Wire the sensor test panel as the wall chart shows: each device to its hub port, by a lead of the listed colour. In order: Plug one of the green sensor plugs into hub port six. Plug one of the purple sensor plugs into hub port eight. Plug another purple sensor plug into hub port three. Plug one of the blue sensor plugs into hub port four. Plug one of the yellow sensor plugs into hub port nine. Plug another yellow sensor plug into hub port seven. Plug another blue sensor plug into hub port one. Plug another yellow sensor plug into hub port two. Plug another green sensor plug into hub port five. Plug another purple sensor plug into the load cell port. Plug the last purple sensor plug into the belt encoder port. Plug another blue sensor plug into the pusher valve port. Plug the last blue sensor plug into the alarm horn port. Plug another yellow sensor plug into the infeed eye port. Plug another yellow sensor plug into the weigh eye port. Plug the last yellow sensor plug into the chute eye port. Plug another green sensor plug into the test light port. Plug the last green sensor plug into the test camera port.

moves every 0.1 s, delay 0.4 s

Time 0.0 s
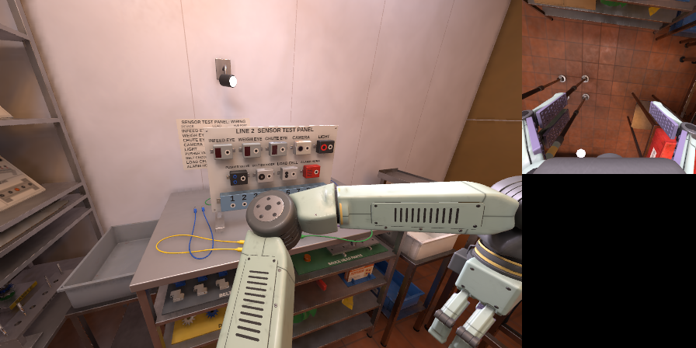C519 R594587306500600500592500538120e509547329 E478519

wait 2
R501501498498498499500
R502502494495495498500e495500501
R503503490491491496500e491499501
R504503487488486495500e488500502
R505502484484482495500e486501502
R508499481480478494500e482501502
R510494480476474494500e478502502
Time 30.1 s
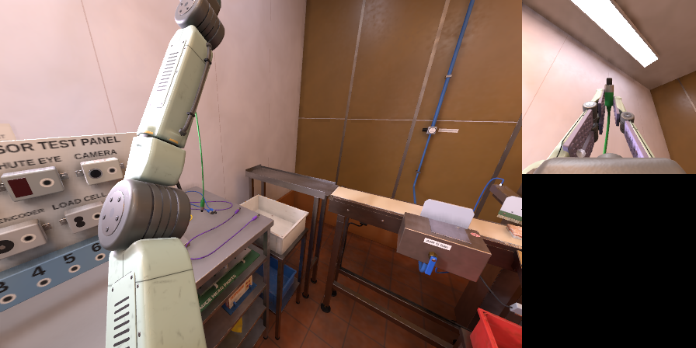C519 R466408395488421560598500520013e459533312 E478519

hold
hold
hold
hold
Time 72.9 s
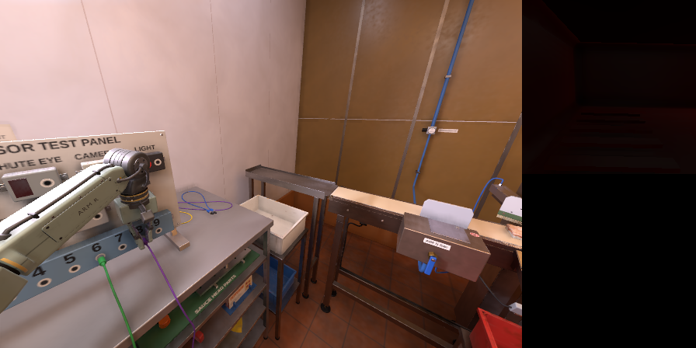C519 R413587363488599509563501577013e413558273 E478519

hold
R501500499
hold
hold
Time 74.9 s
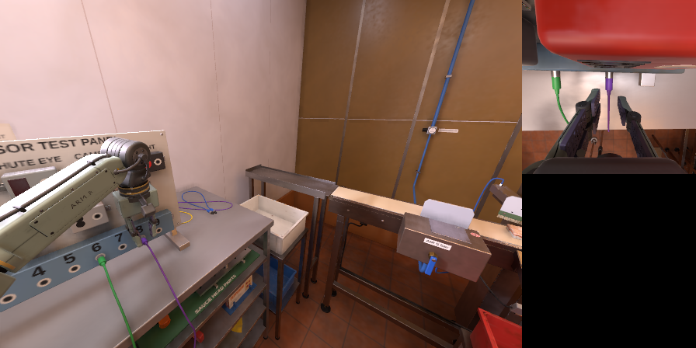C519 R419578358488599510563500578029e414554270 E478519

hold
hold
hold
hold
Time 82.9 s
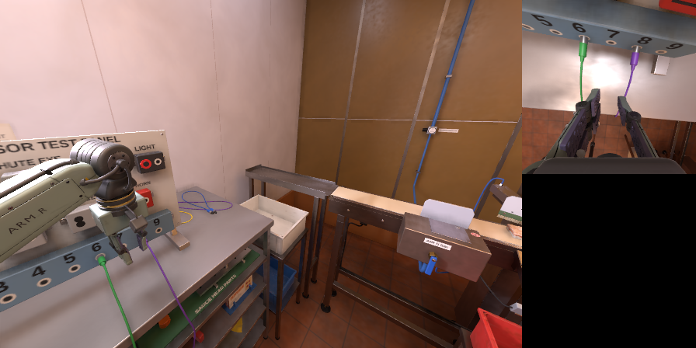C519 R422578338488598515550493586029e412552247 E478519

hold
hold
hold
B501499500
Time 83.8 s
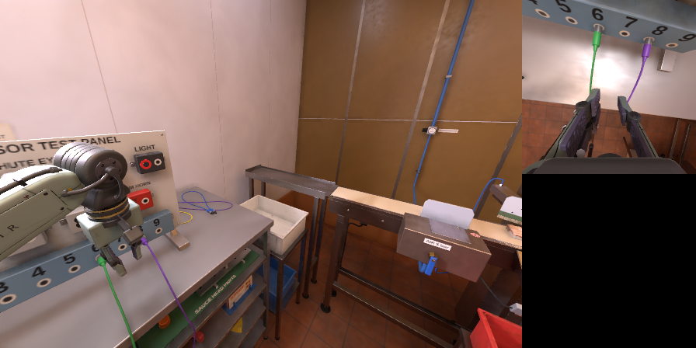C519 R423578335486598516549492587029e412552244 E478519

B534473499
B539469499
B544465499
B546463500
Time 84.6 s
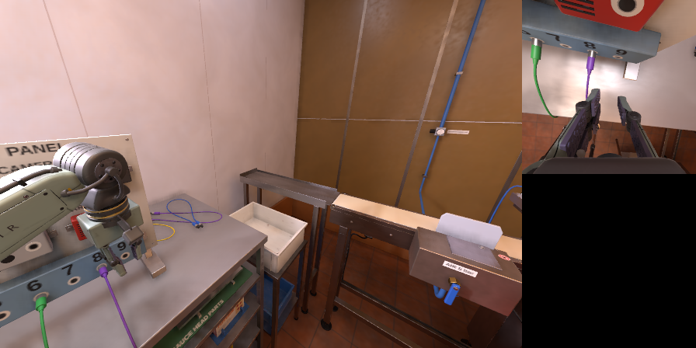C519 R423578335486598516549492587029e411552241 E478519

B558454499
B559453499
B557454499
B555456499
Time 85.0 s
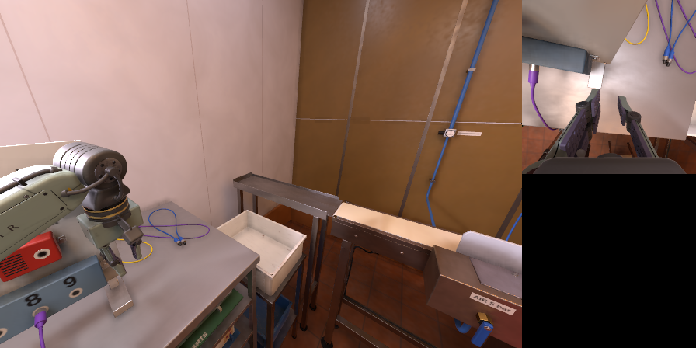C519 R423578335486598516549493587029e412552243 E478519

B555456500
B553458500
B550461499
B546464499
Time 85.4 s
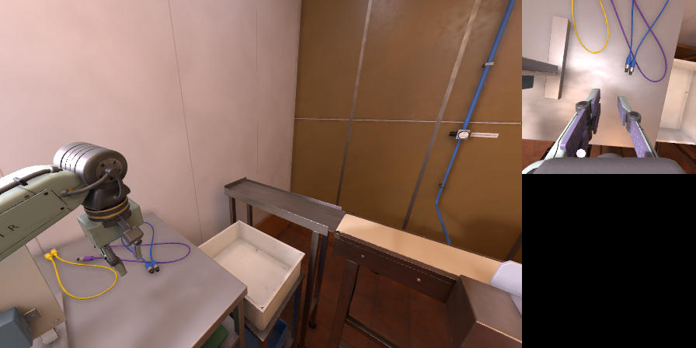C519 R423578335486598516549493587029e411552240 E478519

B542466499
B538469500
B533474500
B527479500
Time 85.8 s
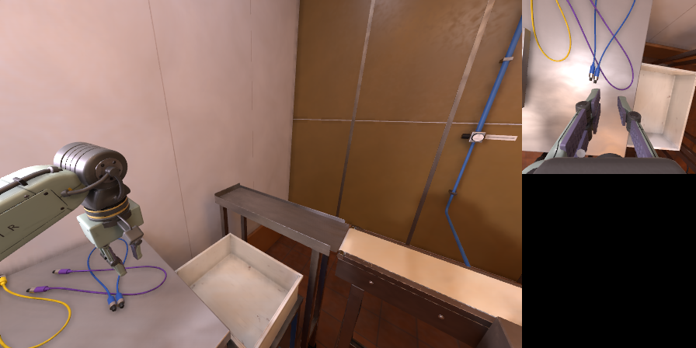C519 R423578335486598516549493587029e412552244 E478519

B521483499
B516487499
B511491500
hold
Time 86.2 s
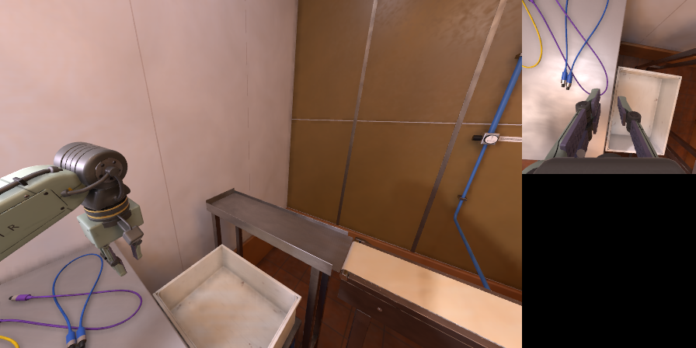C519 R423578335486598516549493587029e411552242 E478519

hold
hold
hold
hold
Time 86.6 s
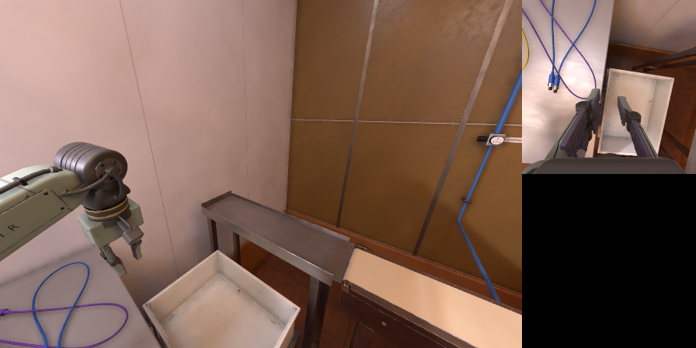C519 R423578335486598516549493587029e412552243 E478519

hold
hold
R490499496498497501500
R477498493496494502500
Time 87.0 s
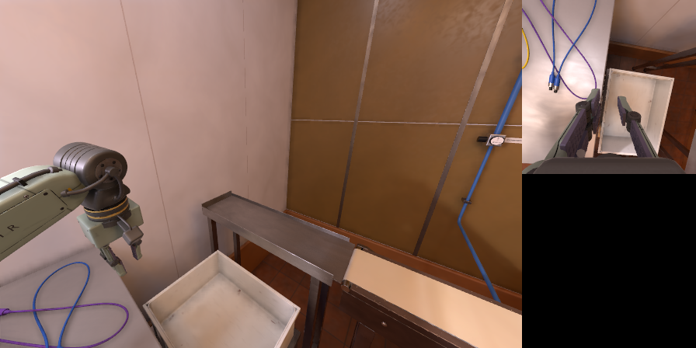C519 R423578335486598516549493587029e412552243 E478519

R459498492494490503500
R446500495493488503500e503492505
R440503500493487502500e503492512
R439505504493487501500
R441508506494487500500
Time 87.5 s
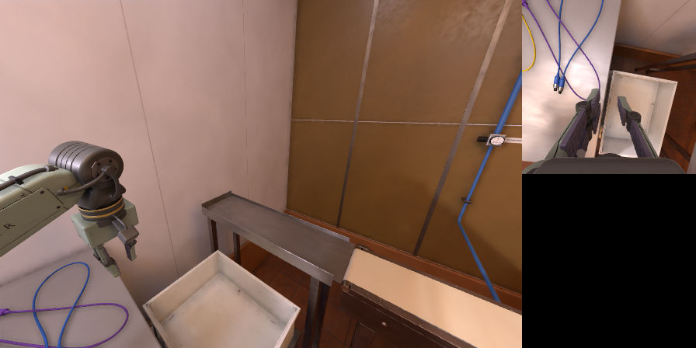C519 R417577333484598512545497589029e412551243 E478519

R440510506495487499500
R440511503497488500500e500505526
R439512500499488500500e501505524
R440513497501489501500e501507520
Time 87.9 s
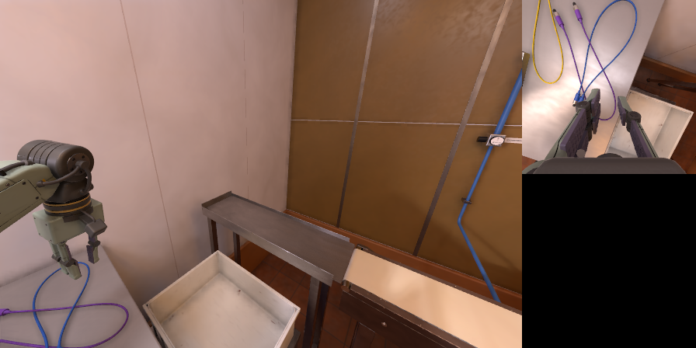C519 R396578333482598500530505595029e413549248 E478519

R441516493503489502500
R447519490505490503500
R454521487507491503500
R468520490506494503500
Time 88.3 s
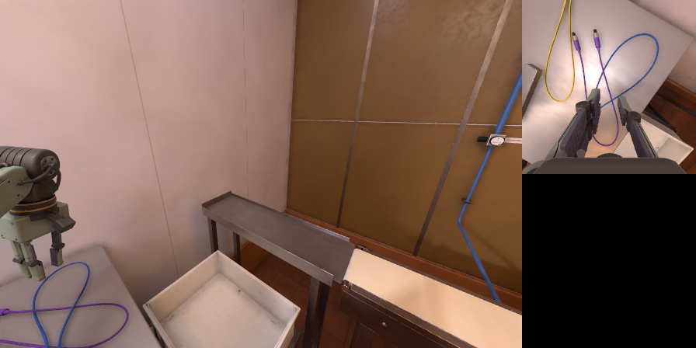C519 R368583334485599492510510599029e413552262 E478519

R483517494504497502500
R494511498
R497507499501500501500
hold
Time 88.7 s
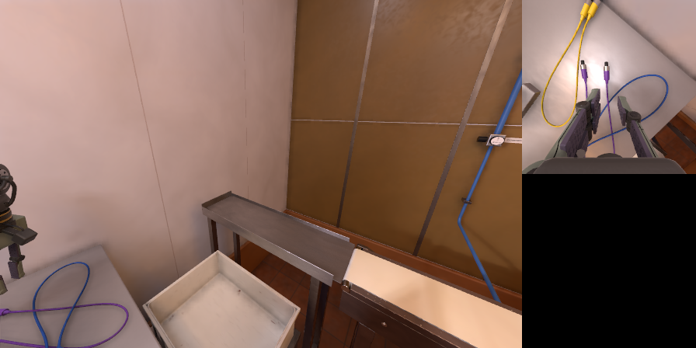C519 R350589330485599496498504600029e412557264 E478519

R499501500
hold
hold
hold
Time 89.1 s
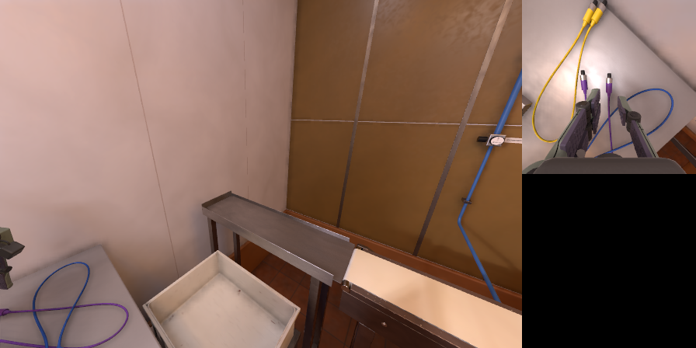C519 R345595328483599499495501600029e410560262 E478519

R499500500501500499500
R497500499501501498500
R496500499
R496500500500501499500
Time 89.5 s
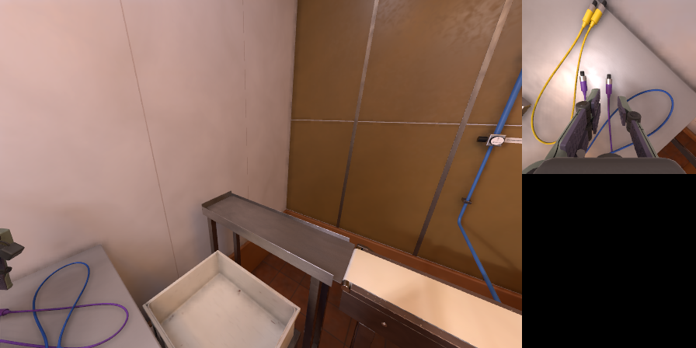C519 R345595328483598499495500600029e410560261 E478519

hold
hold
hold
R499506500
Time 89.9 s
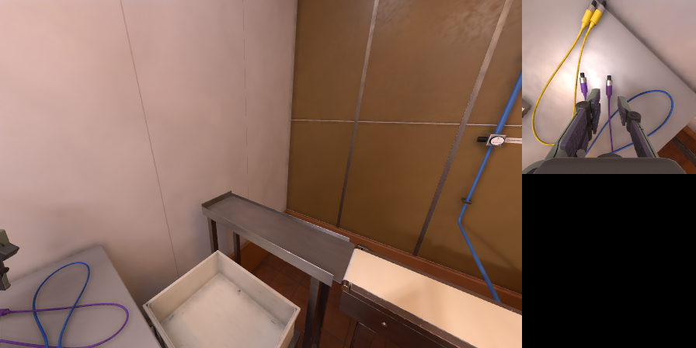C519 R343595328485599500496499600029e410560262 E478519

R499513500e498503496
R498522500
R498527500
R499527500
R499521500
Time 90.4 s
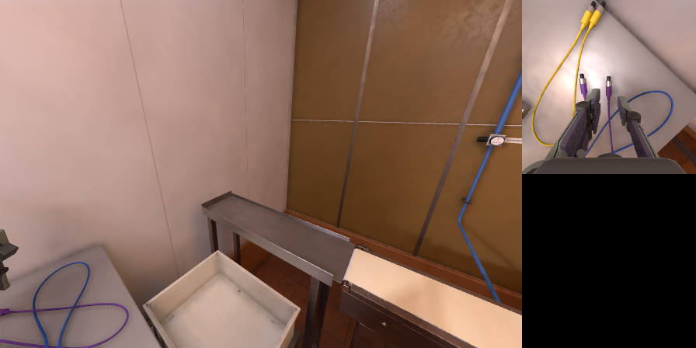C519 R343596328485599500496500600029e410561263 E478519

R499514500500501500500
R500509500
hold
hold
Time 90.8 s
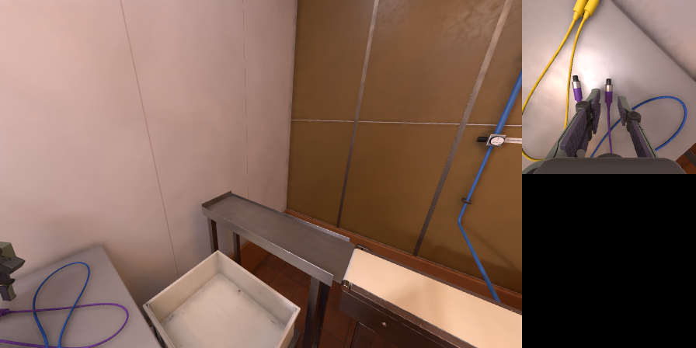C519 R342607328485599500496500600029e408566260 E478519

R500501500500500500472
hold
hold
hold
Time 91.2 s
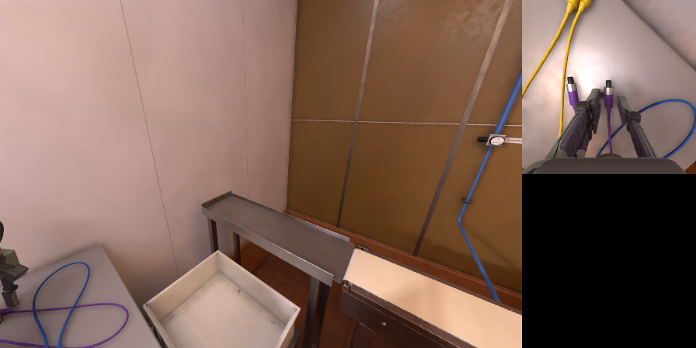C519 R342610328485599500497500600029e408568260 E478519

hold
hold
hold
hold
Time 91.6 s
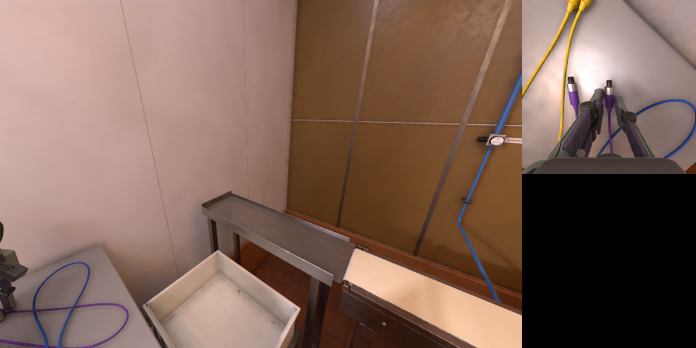C519 R342610328485599500497500600015e408568259 E478519

R500498500
R501488500
R501477500
R501470500
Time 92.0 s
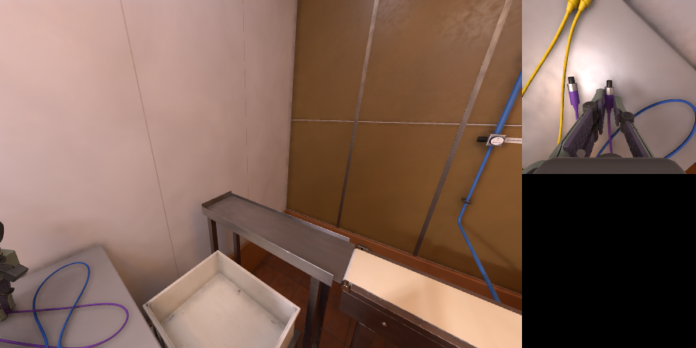C519 R342610328485599500497500600013e408568259 E478519

R501471500e505482510
R500482500
R500493500
hold
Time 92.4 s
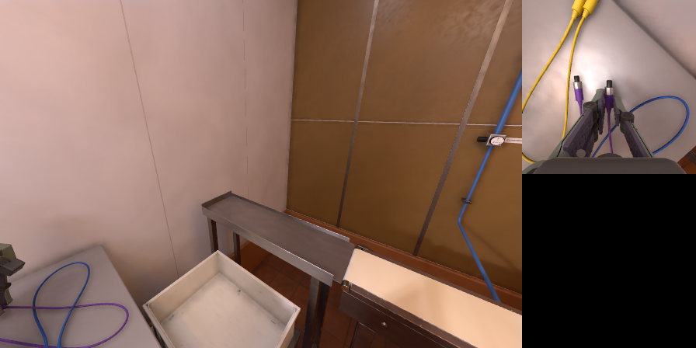C519 R342604328485599500497500600013e408566260 E478519

hold
hold
hold
hold
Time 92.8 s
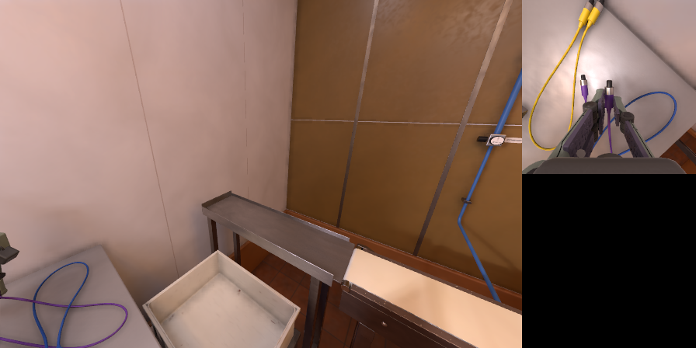C519 R343597328485599500497500600013e410561263 E478519

hold
hold
hold
hold
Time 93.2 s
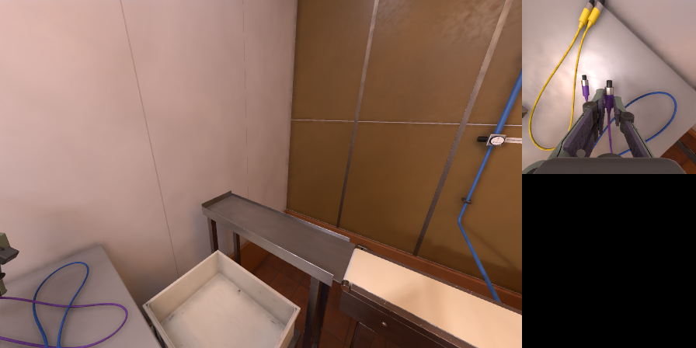C519 R343597328485599500497500600013e410561263 E478519

hold
hold
hold
hold
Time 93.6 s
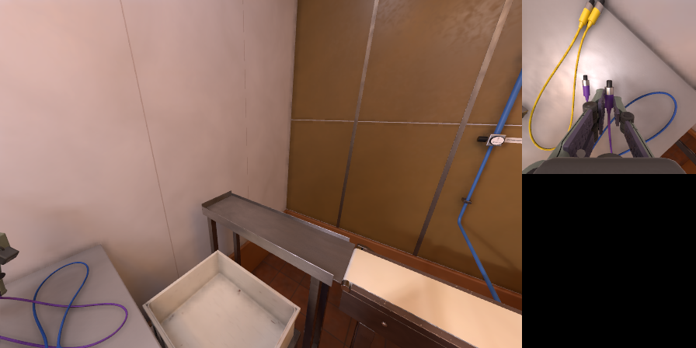C519 R343597328485599500497500600013e410561263 E478519

hold
hold
hold
hold
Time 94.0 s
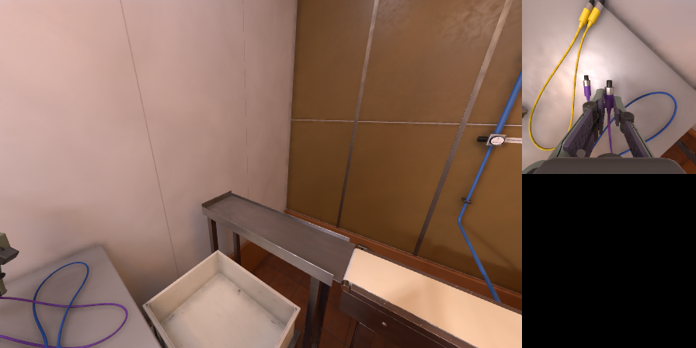C519 R343597328485599500497500600013e410561263 E478519

hold
hold
hold
hold
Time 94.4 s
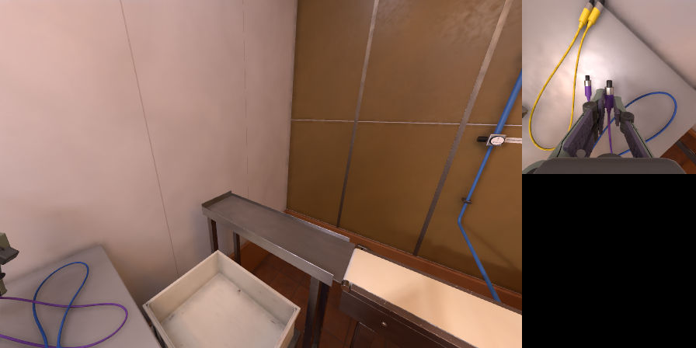C519 R343597328485599500497500600013e410561263 E478519

hold
hold
hold
hold
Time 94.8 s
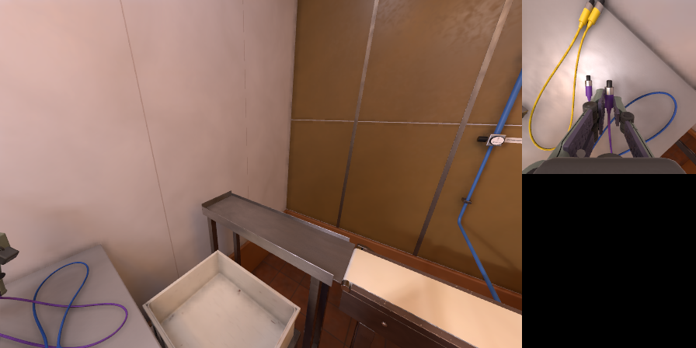C519 R343597328485599500497500600013e410561263 E478519

hold
hold
hold
hold
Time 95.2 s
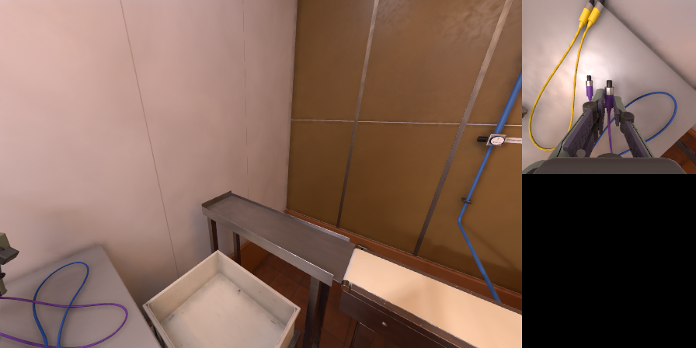C519 R343597328485599500497500600013e410561263 E478519

hold
hold
hold
hold
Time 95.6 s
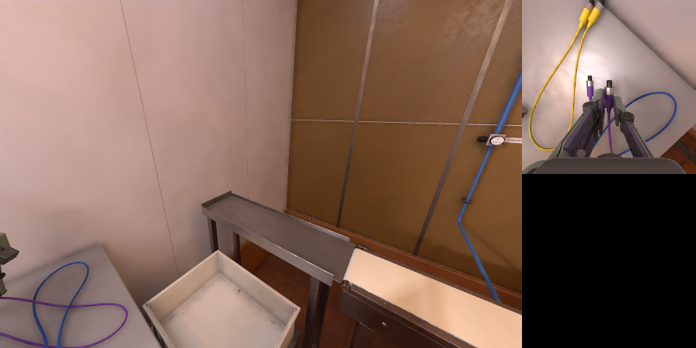C519 R343597328485599500497500600013e410561263 E478519

hold
hold
hold
R497488499498500505500
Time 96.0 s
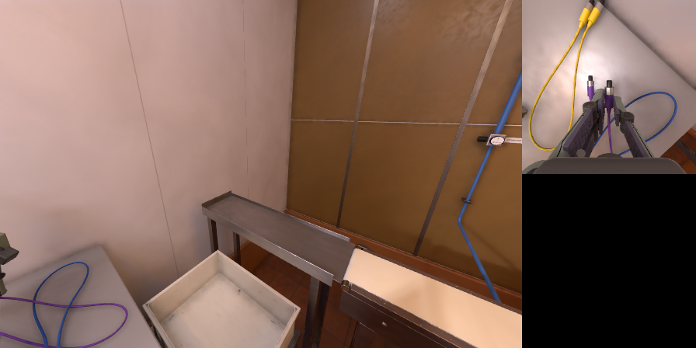C519 R343597328485599500497500600013e410561263 E478519

R495475498497500511500
R494455496495501518500
R494444494494501524500e509467484
R497435493495500527500e512463480
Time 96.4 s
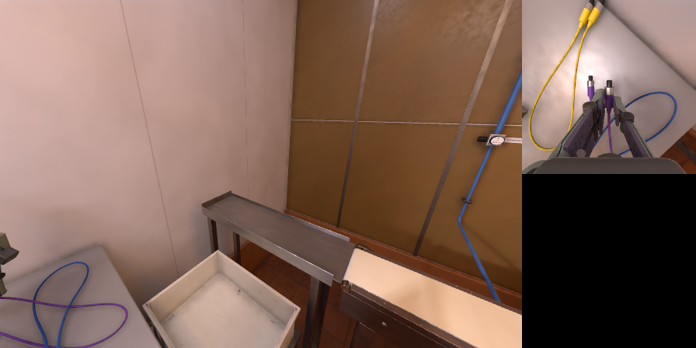C519 R342597328484599500497500600013e410561263 E478519

R502435493496499527500e510473480
R507437493499498525500e505487481
R512438494501497525500e503492482
R519438493504497523500e504491481
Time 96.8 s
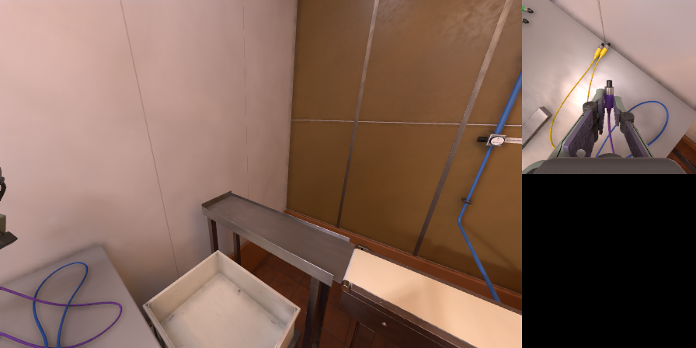C519 R340578326457590493497507600013e412552259 E478519

R524440493507497521500e504492483
R528443493510497518500e502497486
R532445493513497516500e500501490
R535447492515497513500e499501493
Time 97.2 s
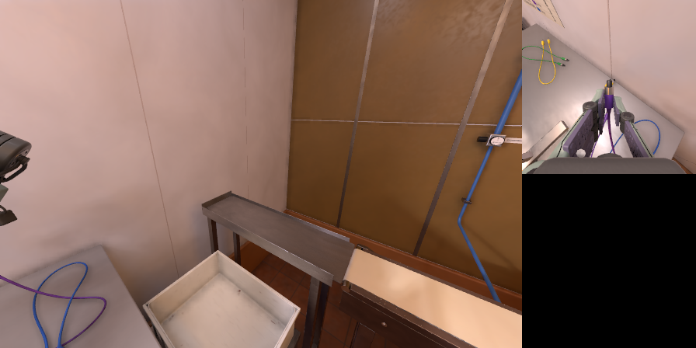C519 R344552323428569491492505600013e415544251 E478519

R536448491517498511500e499501496
R536450491517499509500
R537451491518500508500e503496498
R538449491519502507500e503495500
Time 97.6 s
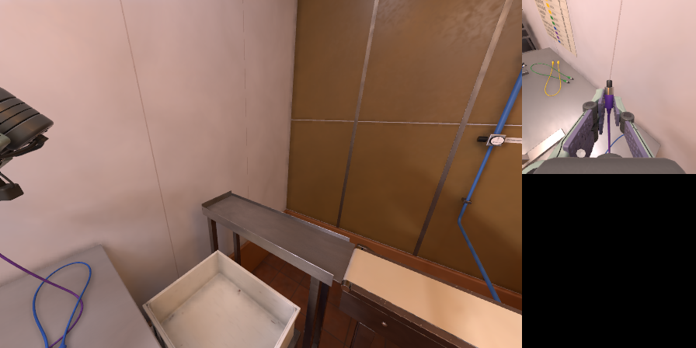C519 R356528320413550497489487599013e416542244 E478519

R537449490519504506500e502497503
R535447490519505507500
R532447490518507507500
R529446490516508509500e502495505
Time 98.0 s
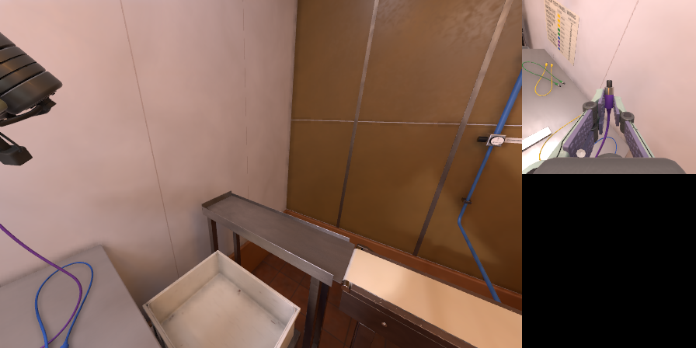C519 R374504316407536510494458591013e417541242 E478519

R526446490514509511500e502496506
R521452492510508512500e502496501
R516459493507506512500e501498502
R511467494505505511500e499501503
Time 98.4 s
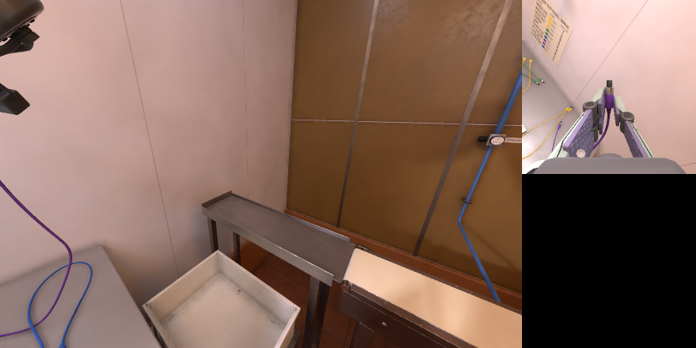C519 R386485312406524524505439579013e418539243 E478519

R507473496504504510500e498504505
R504479497502503509500e498503503
R504483498502502508500e499502500
R504485498501502507500
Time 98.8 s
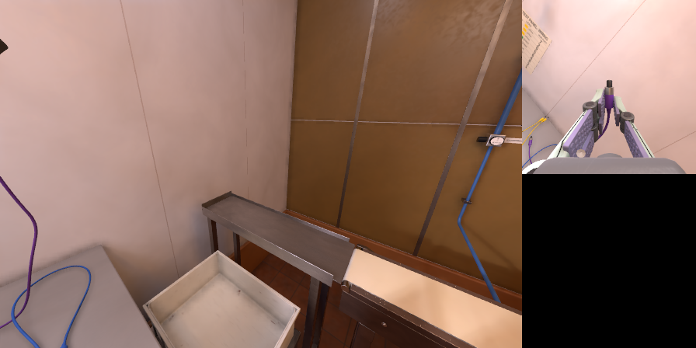C519 R395465309407503537525431568013e419537245 E478519

R503487497501502506500
R503487497501501506500
R503487498501501506500
R503487499500501506500
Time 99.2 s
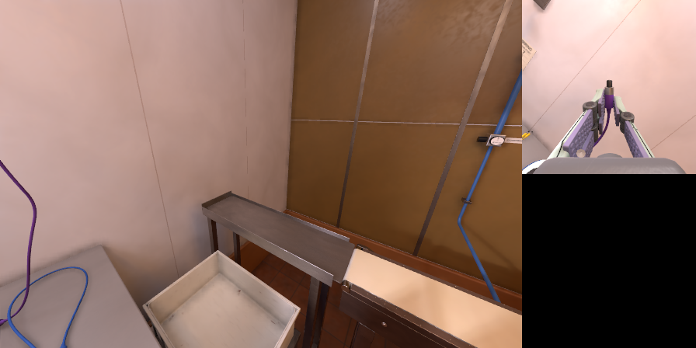C519 R397458308409492540534432565013e419537246 E478519

R502487498500501507500
R502487498501501507500
R502487498501501507500
R502487498500501507500
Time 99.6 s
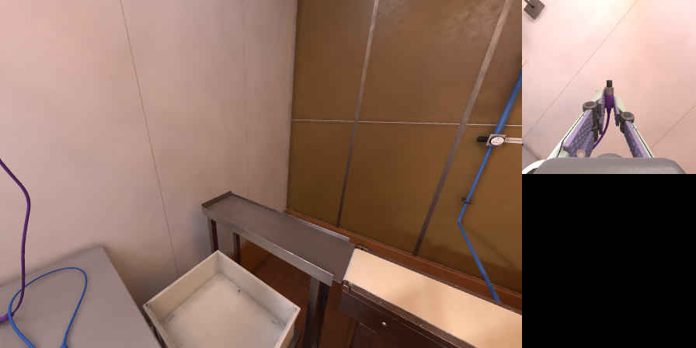C519 R398452307411484542541435564013e419537245 E478519

R502487498500500507500e500500494
R502487498500500508500e500500494
R502487499500500508500e500501495
R502488499500500507500
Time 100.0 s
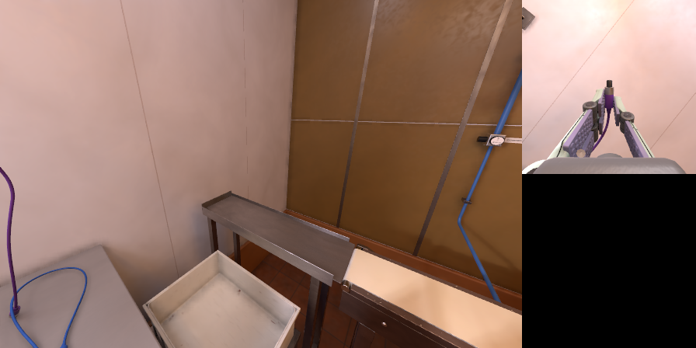C519 R399446306413475543549440563013e419538244 E478519

R502487498500500508500
R502487498500499508500
R501487498500499509500
R501484499500499511500
